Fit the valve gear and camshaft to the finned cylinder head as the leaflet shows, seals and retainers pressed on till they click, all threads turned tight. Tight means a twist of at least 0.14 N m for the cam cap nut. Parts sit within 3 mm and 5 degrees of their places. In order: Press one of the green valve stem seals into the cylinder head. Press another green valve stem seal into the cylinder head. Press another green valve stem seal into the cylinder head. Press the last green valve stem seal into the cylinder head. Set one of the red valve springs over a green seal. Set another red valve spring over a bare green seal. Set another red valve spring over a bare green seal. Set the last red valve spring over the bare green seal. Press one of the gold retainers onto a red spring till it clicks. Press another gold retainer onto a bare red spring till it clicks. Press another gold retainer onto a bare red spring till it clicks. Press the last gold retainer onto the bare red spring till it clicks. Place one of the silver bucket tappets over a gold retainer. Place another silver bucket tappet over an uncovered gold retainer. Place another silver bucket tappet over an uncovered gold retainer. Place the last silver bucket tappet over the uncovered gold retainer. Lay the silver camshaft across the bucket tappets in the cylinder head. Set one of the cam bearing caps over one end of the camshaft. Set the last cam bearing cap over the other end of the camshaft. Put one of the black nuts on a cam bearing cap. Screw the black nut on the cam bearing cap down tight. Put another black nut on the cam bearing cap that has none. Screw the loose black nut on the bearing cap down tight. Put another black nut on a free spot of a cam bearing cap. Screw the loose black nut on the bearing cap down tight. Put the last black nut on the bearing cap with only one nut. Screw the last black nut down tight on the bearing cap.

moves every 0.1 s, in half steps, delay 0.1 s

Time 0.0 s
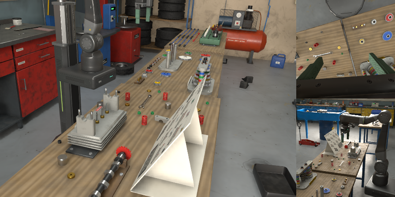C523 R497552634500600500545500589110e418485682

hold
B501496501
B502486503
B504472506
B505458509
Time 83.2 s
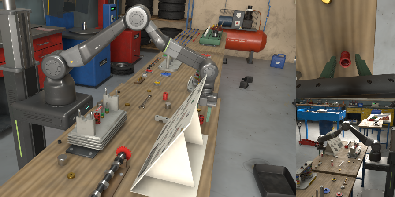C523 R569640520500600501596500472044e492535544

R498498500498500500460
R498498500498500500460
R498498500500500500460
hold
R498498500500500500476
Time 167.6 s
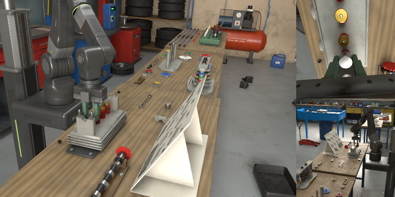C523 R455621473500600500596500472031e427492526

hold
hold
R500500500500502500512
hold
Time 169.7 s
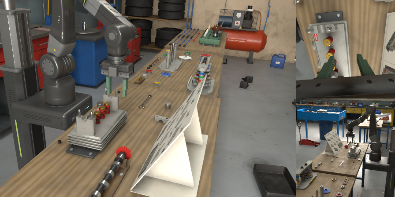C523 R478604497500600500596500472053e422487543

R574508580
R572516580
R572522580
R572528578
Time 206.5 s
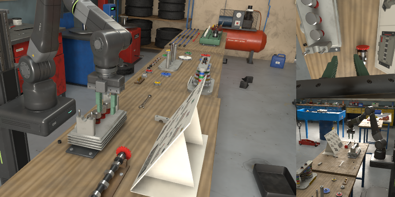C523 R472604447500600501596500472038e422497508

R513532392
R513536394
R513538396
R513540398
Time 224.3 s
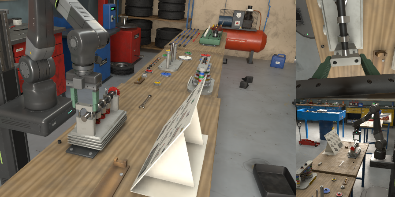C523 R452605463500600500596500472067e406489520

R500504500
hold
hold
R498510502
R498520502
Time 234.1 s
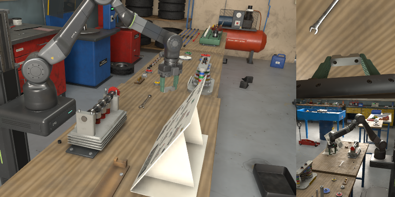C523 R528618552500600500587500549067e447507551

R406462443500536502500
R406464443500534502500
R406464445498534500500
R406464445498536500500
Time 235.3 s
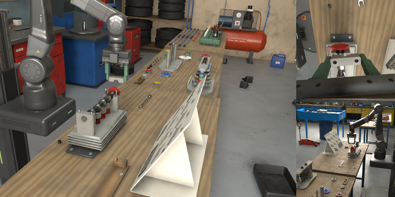C523 R470598518500600500597500476067e397486537

R490536494
R500526500
hold
hold
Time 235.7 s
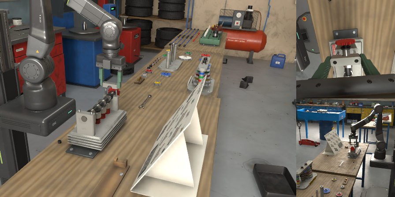C523 R467604516499600501596501472067e399486537

hold
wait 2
R500500502
R502502502
hold
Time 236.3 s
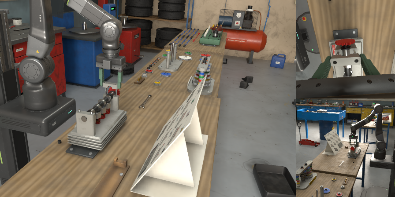C523 R467604516499600501596501472067e399486537

hold
hold
R498510500
R498518500
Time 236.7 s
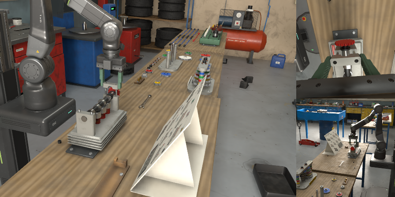C523 R468604516499600501596501472067e400486537

R498514500
R498504500500500498500
hold
hold
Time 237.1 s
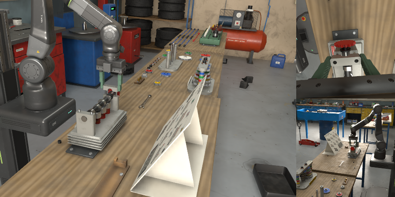C523 R468607516500600501596500472067e402487537

R498510500
R498520500
R498520500
R498516500
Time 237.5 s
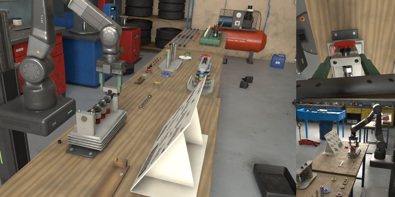C523 R468609516500600501596500472067e403487537

R498514500
R498514500
R498508500
hold
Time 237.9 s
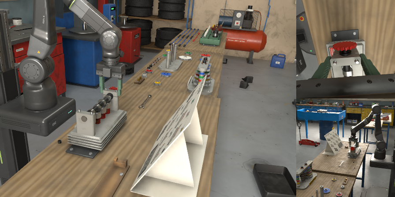C523 R468612516500600501596500472067e406487536

hold
R498502500500500500512
hold
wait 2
R500500500
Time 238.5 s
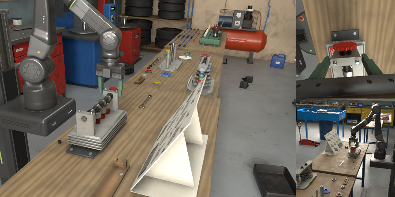C523 R467613516500600501596500472079e406488536

hold
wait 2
R498482500
R500460500500500500460
R510436500500500500460
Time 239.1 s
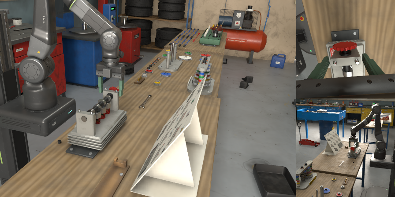C523 R467610516500600501596500472079e403487537

R526424497498500500460
R558442496496496500500
R588472493496494502466
R604502493496494502500
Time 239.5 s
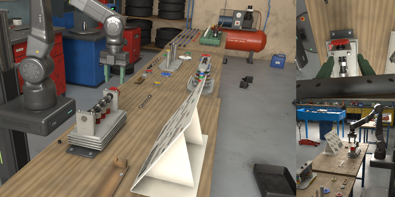C523 R476597516500600499597500474039e405487537

R604520493496494500500
R600532493494494500500
R600538493494492500500
R598542493494492500500
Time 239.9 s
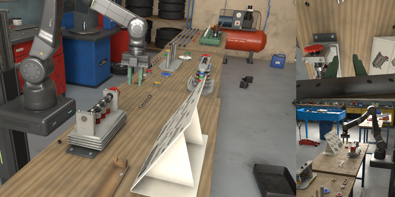C523 R498602514499600495598500478033e427494536

R596542493496492500500
R596544493496494498500
R596544493494494498500
R594544493494494498500
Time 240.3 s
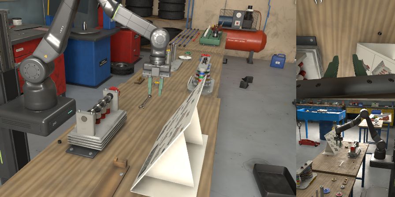C523 R517610513498600492598500483033e442502536

R594544493496494500500
R594544493496494500500
R594544493496494498500
R580544494496494498500
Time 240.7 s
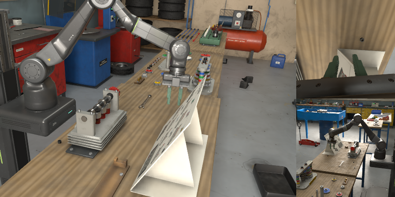C523 R540621511498599488599501488033e464521536

R562546494496494498500
R534544497
R510538500
R498520500
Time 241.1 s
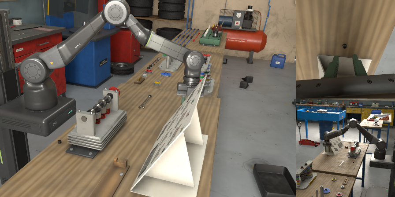C523 R551630510499599486600500491033e471530536

hold
hold
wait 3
R496498498
hold
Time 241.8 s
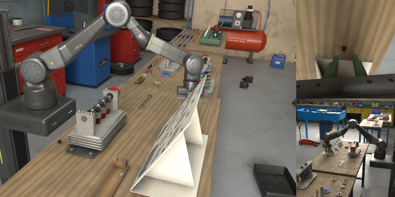C523 R551633510499599486600500491033e472531536

hold
hold
R496512502506508500500
R496526504514514500500
R494536504520518497500
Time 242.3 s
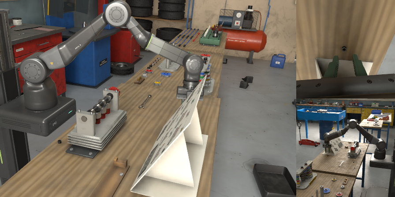C523 R551633511499599488599500489033e472531536

R494538506520518497500
R496536504512512498500
R498532500
R496518500
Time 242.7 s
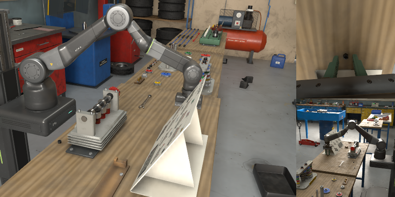C523 R550641512500600500597500477033e474534533

R498506500
hold
R498498500500500500468
hold
hold
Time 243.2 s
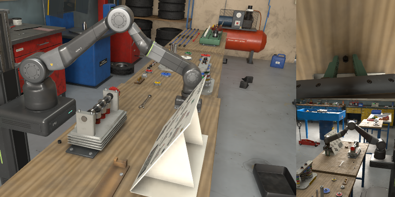C523 R550644511500600500597500477033e475535532

hold
hold
hold
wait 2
R498478500
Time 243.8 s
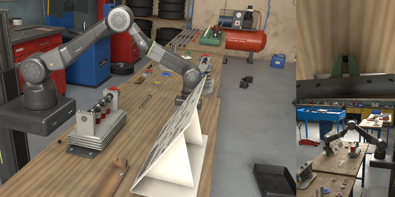C523 R550644512500600500597500477012e475535532

R498454500
R496424500
R492404500500496500500
R480394501500478500500
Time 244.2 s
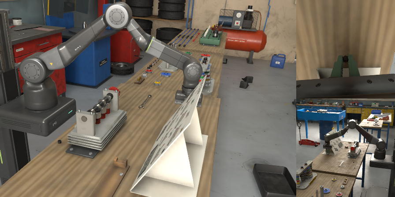C523 R550635512500600500597500477012e472531533

R468398501500460500500
R454420501500450500500
R450448499500444500500
R454472499500440502500
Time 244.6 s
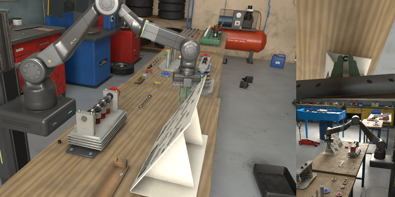C523 R543614512500600500600500507012e459516533

R462484501500436502500
R464488501500434500500
R462490501500434500500
R460490501500436500500
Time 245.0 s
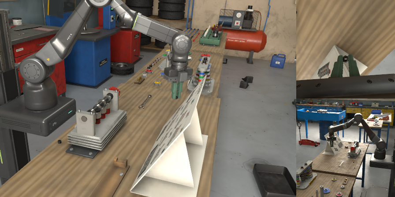C523 R536611512500600500589500546012e455512534

R458490501500434500500
R454490501500434500500
R454490501500434502500
R454492501500436502500
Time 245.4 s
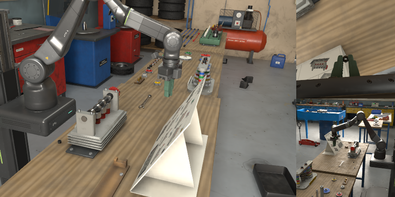C523 R526609512500600500552500586012e446505534

R452492501500436500500
R450490501500434500500
R450488503500434500500
R452490503500434500500
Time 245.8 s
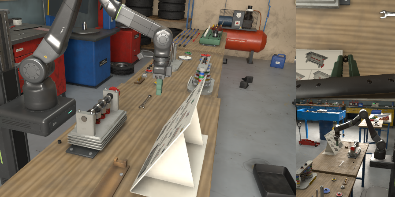C523 R517607513500600500512500599012e440501534

R454490501500434500500
R456490501500434500500
R458490501500434500500
R456488501500434500500
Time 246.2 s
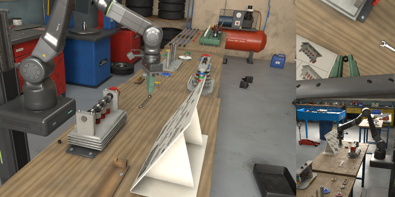C523 R507605513500600500459500591012e431496535

R456488501500434500500
R456488501500436500500
R456490501500436500500
R454490501500434500500
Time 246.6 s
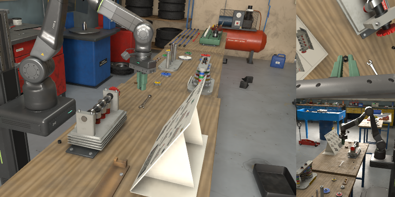C523 R499603513500600500425500566012e425493535

R454488501500434500500
R454486501500434500500
R454488503500434500500
R454488503500434500500
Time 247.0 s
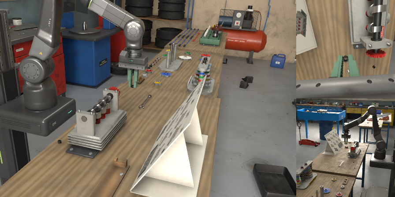C523 R490601514500600501403500523012e416490535

R454488501500434500500
R454490501500434500500
R456492501500436500500
R462498501500442500500
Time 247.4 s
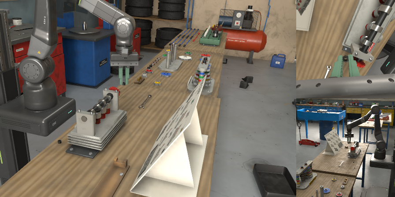C523 R480599514500600501403501475012e407488536

R468506501500452500500
R480522501500472500500
R492534500
R498526500
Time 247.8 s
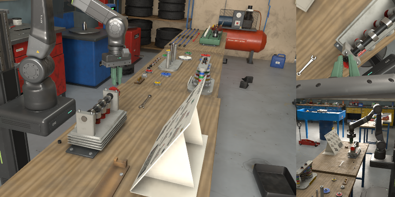C523 R473601515500600501417501444012e402487536

hold
hold
hold
hold
